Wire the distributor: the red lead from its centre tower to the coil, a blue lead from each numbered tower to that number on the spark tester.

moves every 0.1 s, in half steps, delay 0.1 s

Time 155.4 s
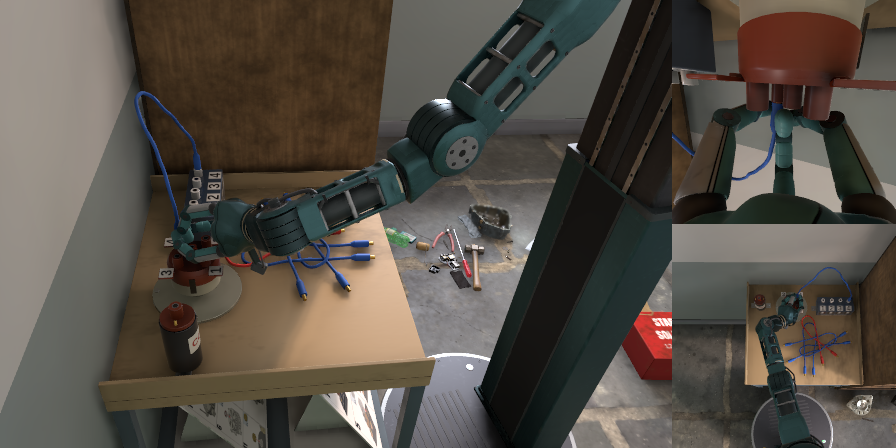C538 R441642425408532520467458416009t500479654i504502644m512493629e544591423

R506514499t500515492
R506506499t500516492
R506500499
R506494499
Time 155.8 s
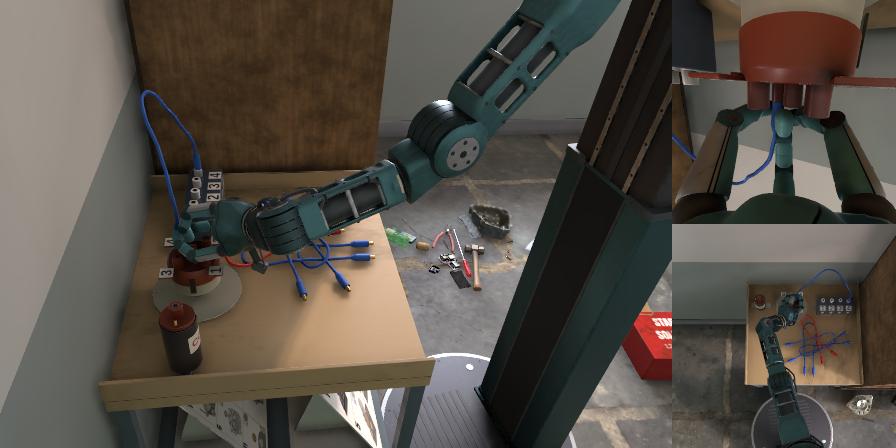C538 R442642425408533520466458416010t500479655i504502644m512493629e545591423

R506492499
hold
hold
Rt500499498i504502502
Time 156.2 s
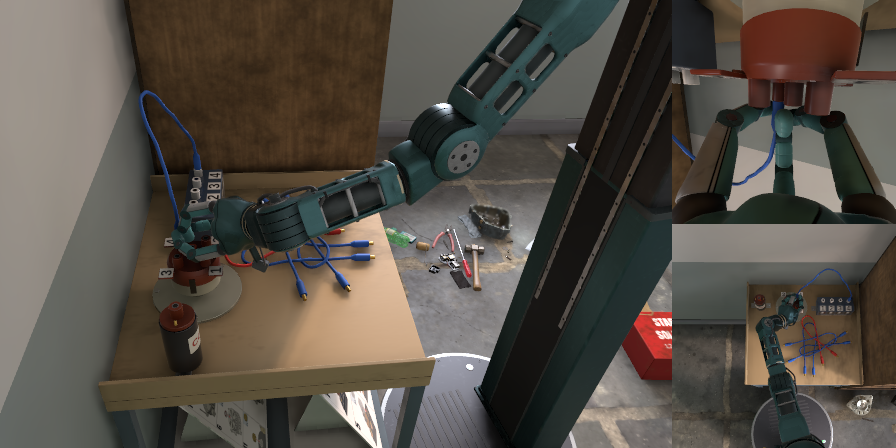C538 R442642426408534520466458416010t500479655i504502644m512493629e546592424

Rt500483499i512507501
Rt500483499i510506499
Ri511506499
Ri512507505
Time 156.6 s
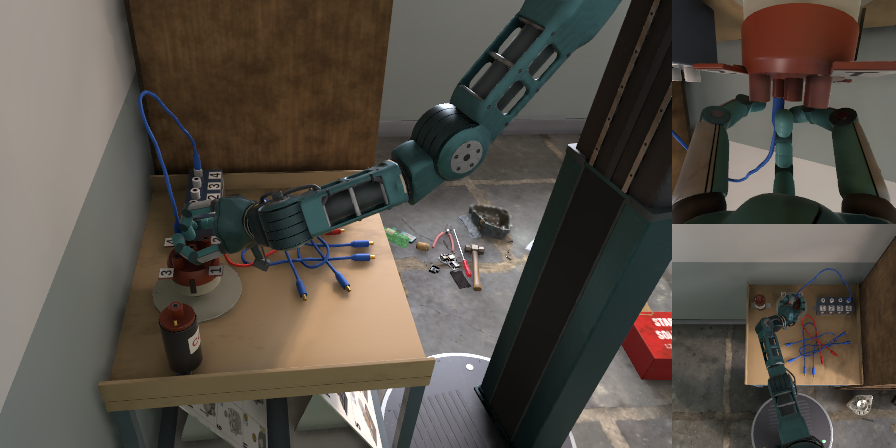C538 R443641425408534520466458416026t500464654i513508644m512493630e547593424

R498502502i506504506
Ri501501505
Ri497499504
Ri496498503
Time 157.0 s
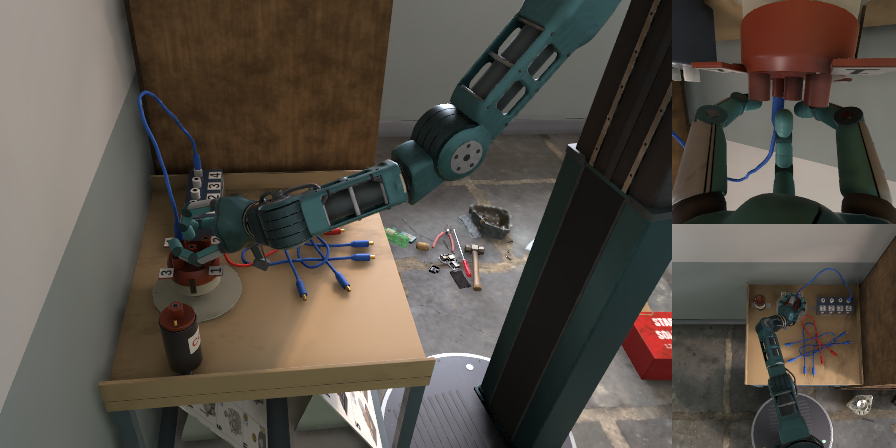C538 R442641425408534520466458416033t500462654i519511650m512493630e547593424

Ri497498503
Ri501501503
R500500498i504502501
Ri505503499
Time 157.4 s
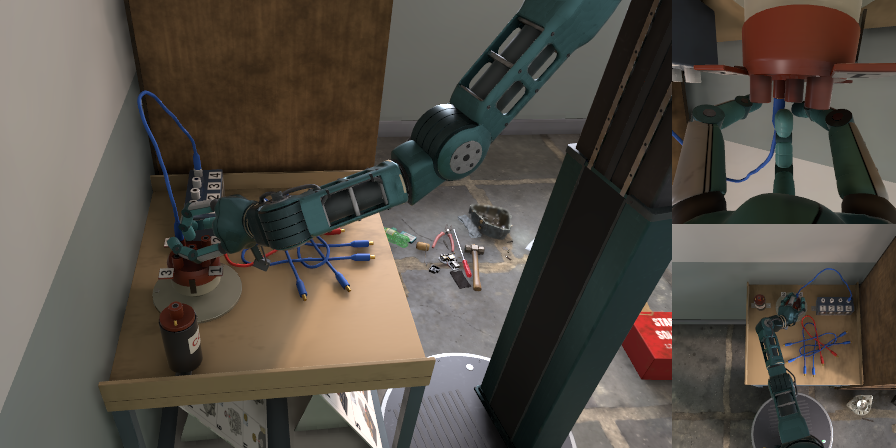C538 R442641426408534520466458416031t500462654i517510654m512493630e547593424

R505498497i507504497
R508496497i509505497
R519492496498500500500i508505497
R529488496498502498500i506504499
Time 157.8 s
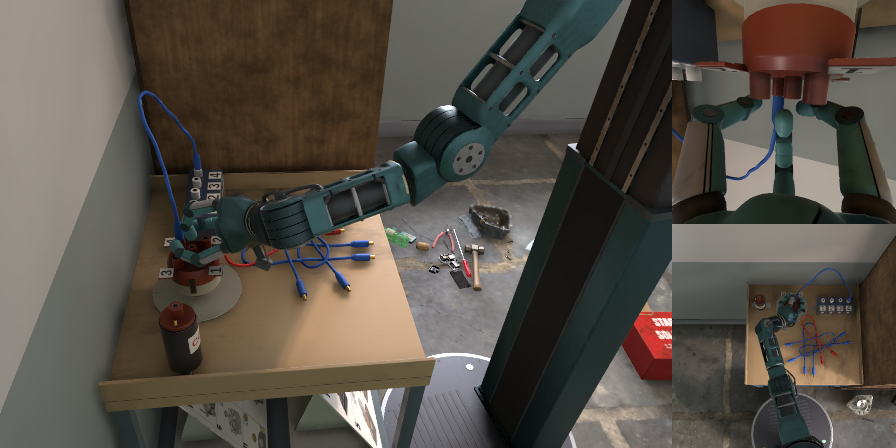C538 R444641425408534520466458416036t500462654i524514650m512493630e548593424

R540484499494506497500i499499502
R552482503489512492500i495497503
R561484510481520489500i494496502
R566488517474524484500i495497501
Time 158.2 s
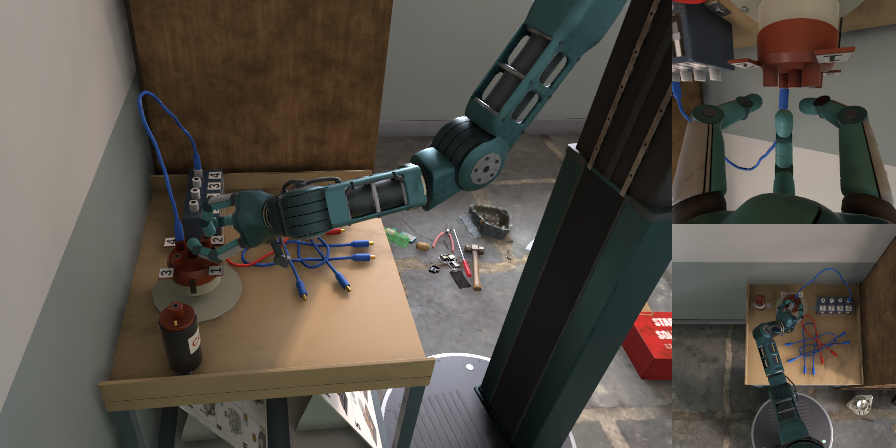C538 R453638425411539523459454421036t500462654i524514652m512493630e555598426

R571496524468528482500
R573500530462530481500
R576506535458530482500
R577512541456528484500
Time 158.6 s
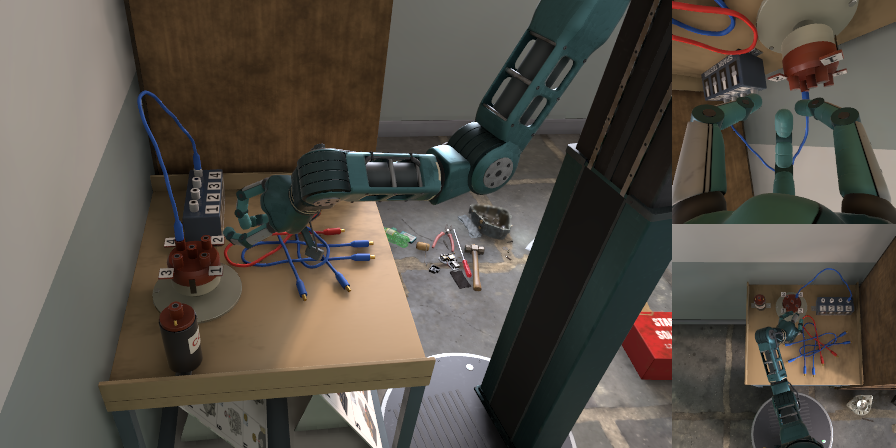C538 R468637430422556528440444443034t500462654i521512652m512493630e561602430

R581522543454524486500
R580530547453522490500
R580540551451520491500
R580546553451518489500
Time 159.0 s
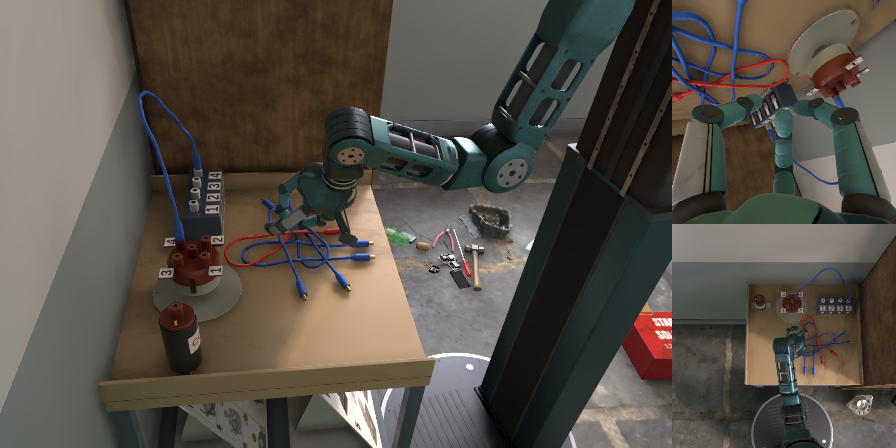C538 R485643439432571519427437474034t500462654i520512652m512493630e571606438

R577552555451516487500
R572556552455512488500
R559552544461510491500
R547544537469508492500
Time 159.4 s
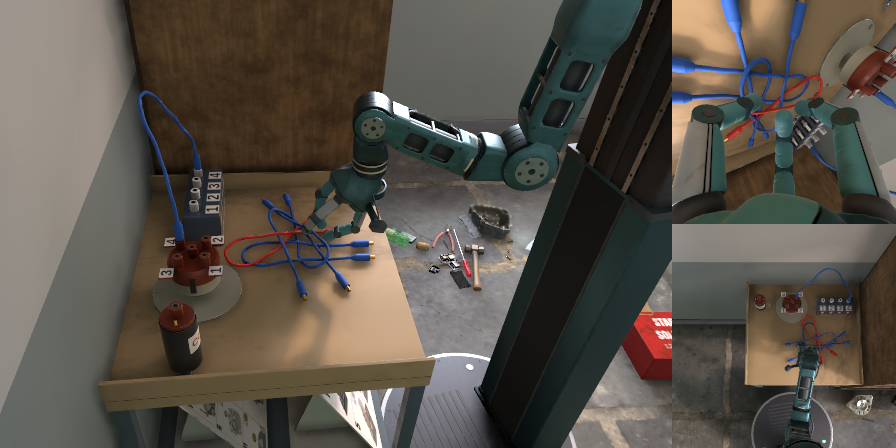C538 R500653449439579501421439503034t500462654i520512652m512493630e585609444

R533530525478504495500
R520518515488502496500
R509510507
hold
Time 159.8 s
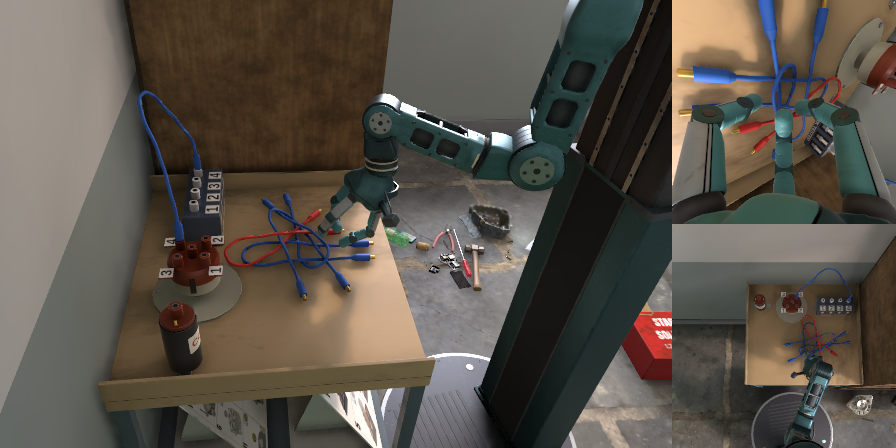C538 R506659453441580491419443514034t500462654i520512652m512493630e589609445

R500500500500500500500
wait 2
Rt500512498
Rt500517498
hold
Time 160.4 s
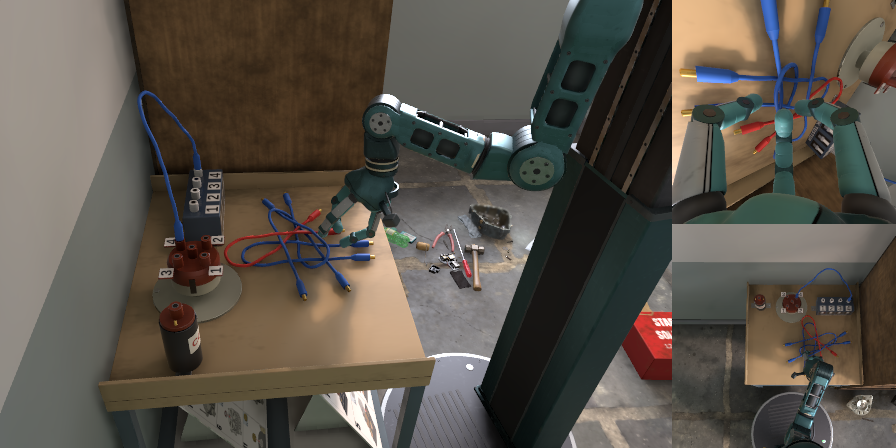C538 R506659453441581491419443514032t500464654i520512652m512493630e590609445

hold
Rt500502500
hold
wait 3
R500504500
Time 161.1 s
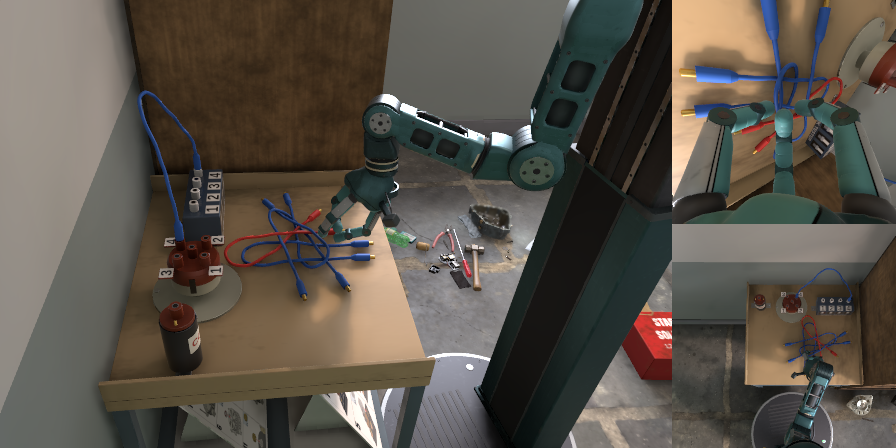C538 R506659453441581491419443514022t500478652i520512652m512493630e590609445

R498510500500500498500
R494518499
R492524499499500496500
R492526499499498496500
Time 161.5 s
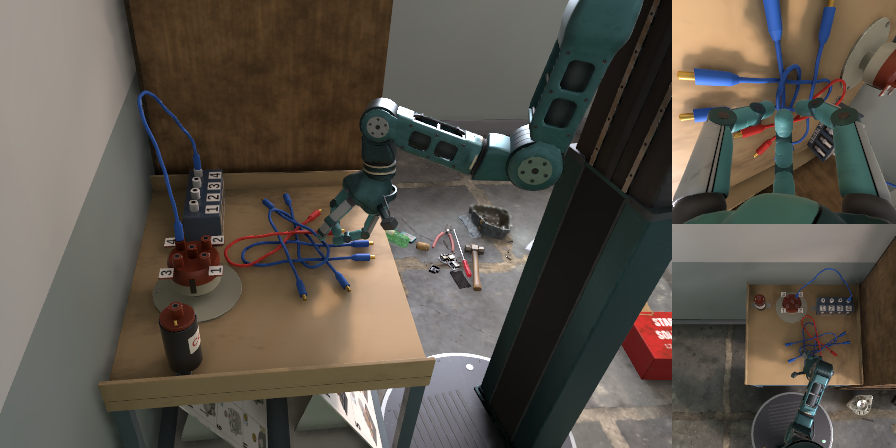C538 R506662453442581491419444514022t500478652i520512652m512493630e589609445

R492526499499498496500
R494522499
R496514499
R498506500500500498500
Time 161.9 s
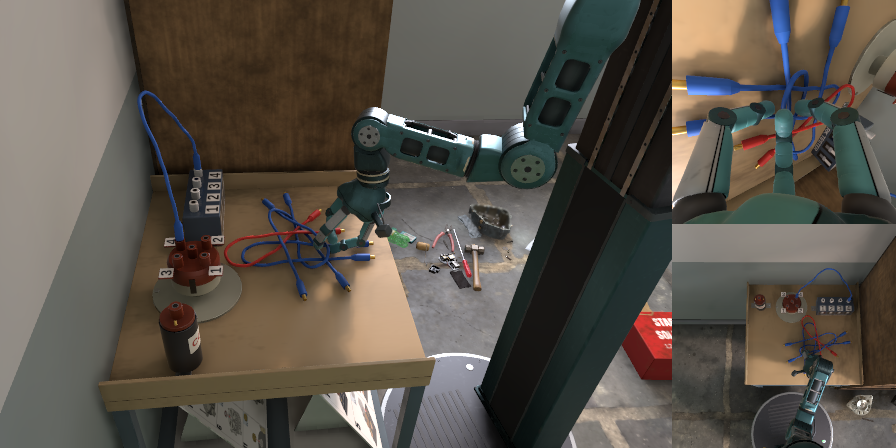C538 R504667453444582490417446514022t500478652i520512652m512493630e586609446

hold
hold
hold
Rt500515499i488493500
hold
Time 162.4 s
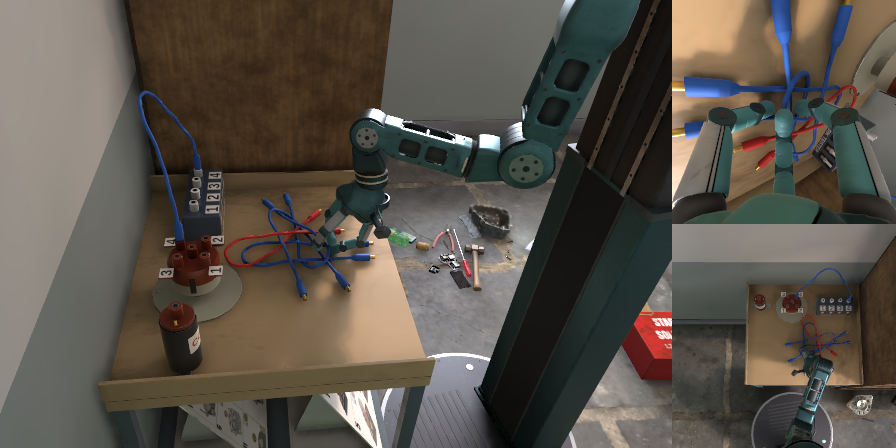C538 R504667453445583490417446513022t500478652i520512652m512493630e585609446

Ri487493499
hold
hold
Ri495497498
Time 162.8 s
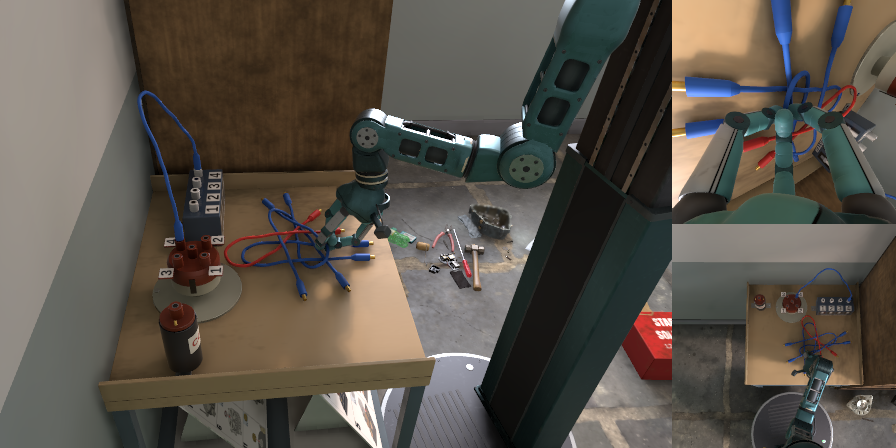C538 R504667453445583490417446513006t500491652i510506653m512493630e585609446

hold
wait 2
R498494500498504502500
R496486497494506503500
R495476495487510504500
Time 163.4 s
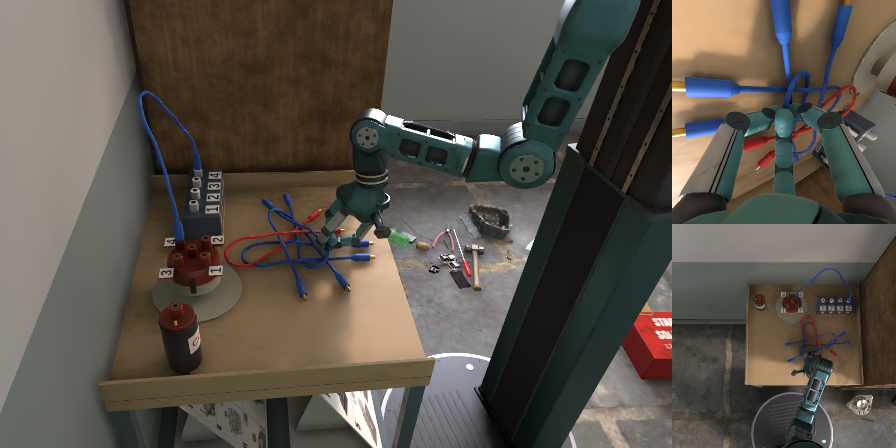C538 R504667453445583490417446514006t500491652i510506654m512493630e585609446

R493466491481516505500
R489452488475522509500
R490442486468526510500
R488434484466528512500
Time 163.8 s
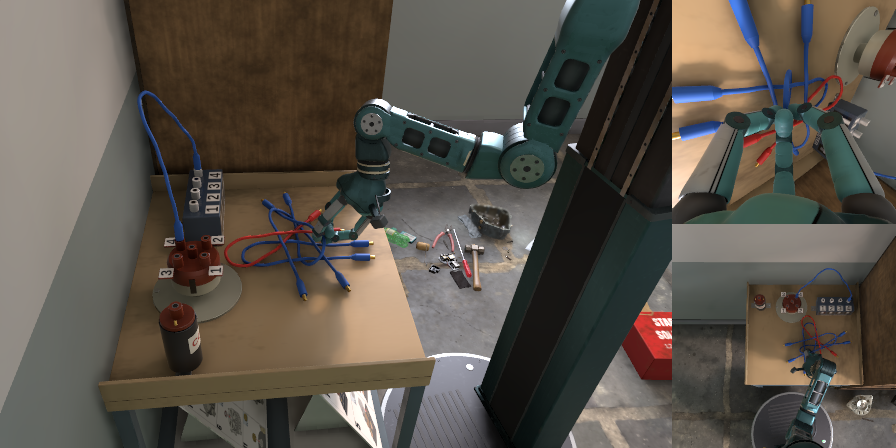C538 R502660451440579486422446530006t500491652i510506654m512493630e586609446

R488432482464528511500
R490430483464526511500
R495430481462524509500
R497428479461522507500
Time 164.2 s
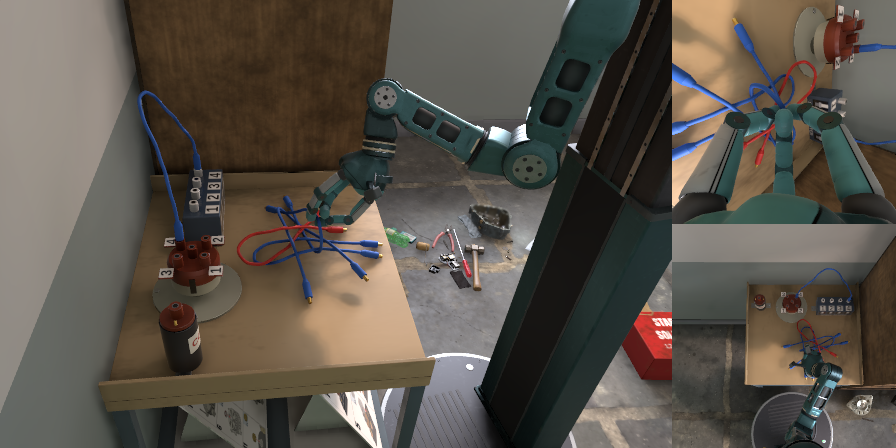C538 R500646448431570481434451557006t500491652i510506654m512493630e588609446

R499426478461522505500
R501424478461520505500
R503422478461518505500
R505422478463514503500
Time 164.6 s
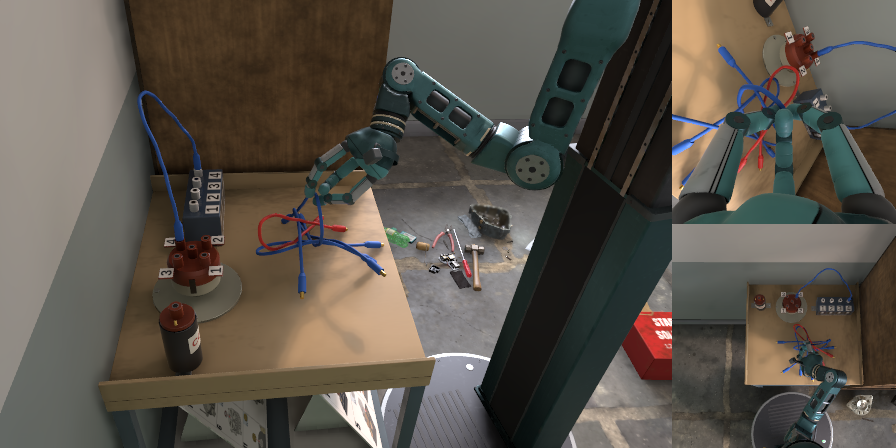C538 R499631443425561475447467578006t500491652i510506654m512493630e590609446

R505422478465510503500
R503422480469506504500
R500424482471504504500
R500434486475502505500
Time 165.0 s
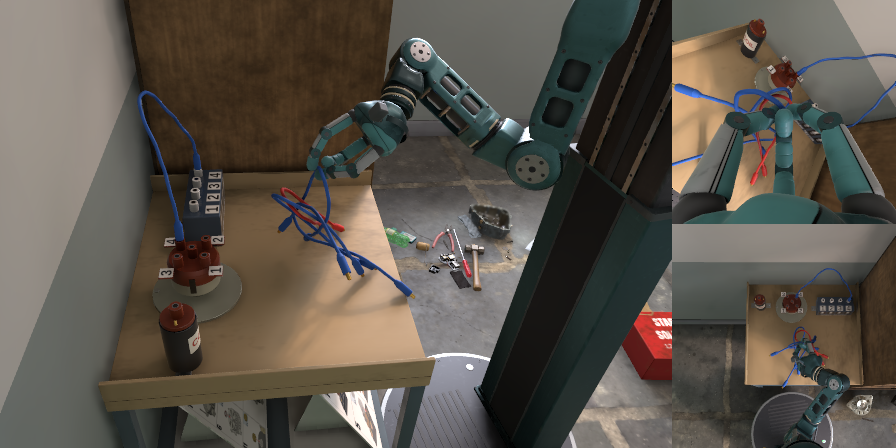C538 R500614439422553467454486588006t500491652i510506654m512493630e590609446

R501446490481502505500
R501462494487500504500
R501476496492500501500
R500488498
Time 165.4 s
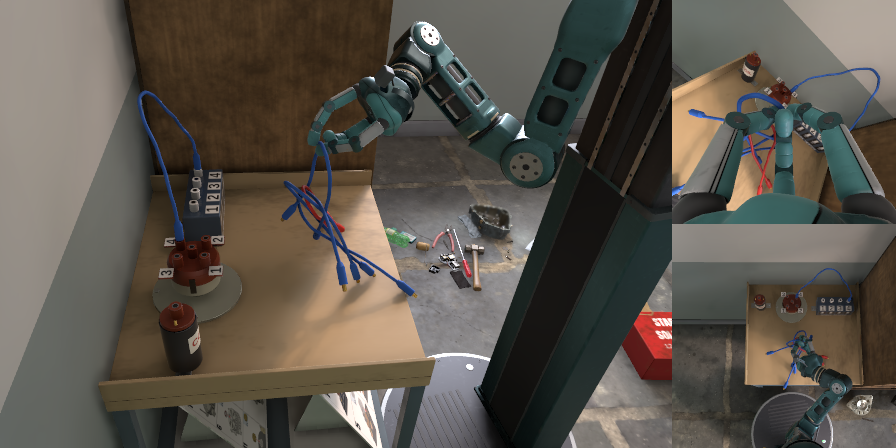C538 R500603436420546461455497589006t500491652i510506654m512493630e588609447

hold
R500500498500500502500
hold
hold
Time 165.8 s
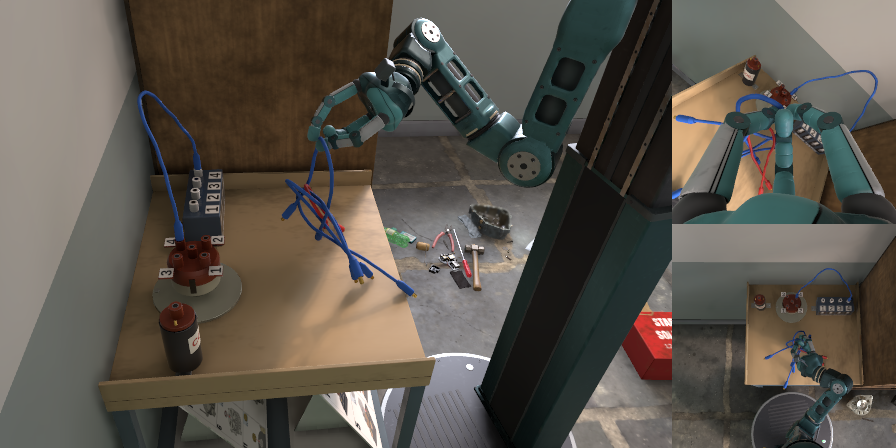C538 R500601436420545461455499590006t500491652i510506654m512493630e588609447

hold
hold
hold
hold
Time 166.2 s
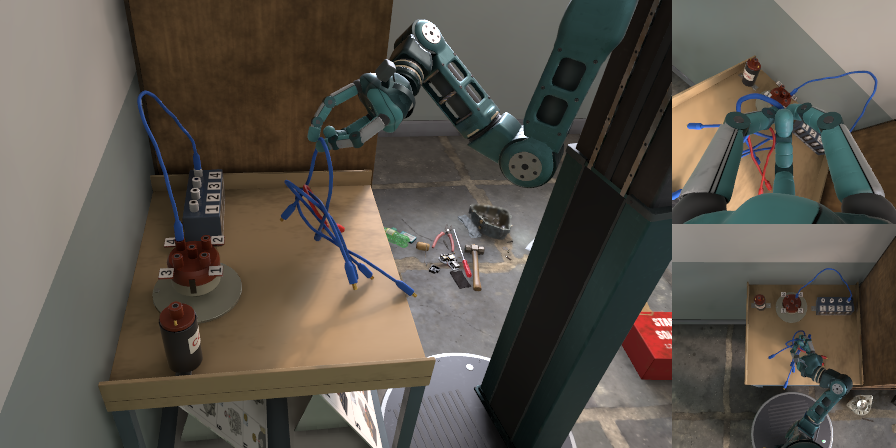C538 R500601436420544461455499590006t500491652i510506654m512493630e588609447

hold
hold
hold
hold
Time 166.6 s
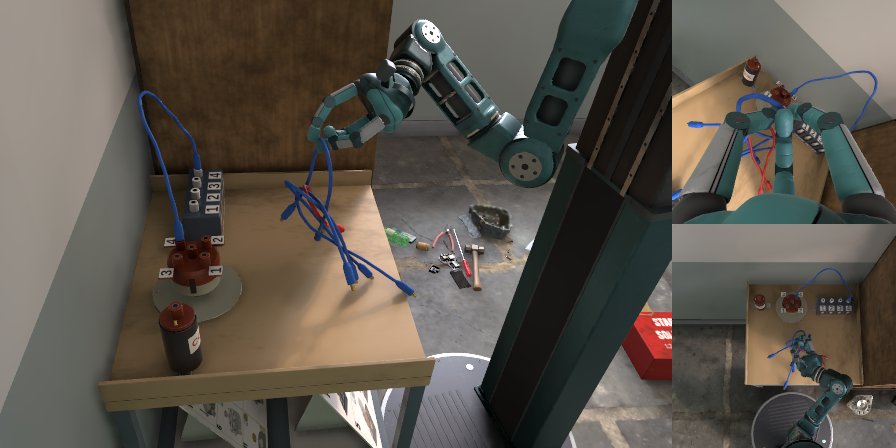C538 R500602436420544461455499590006t500491652i510506654m512493630e588609447

hold
hold
hold
hold
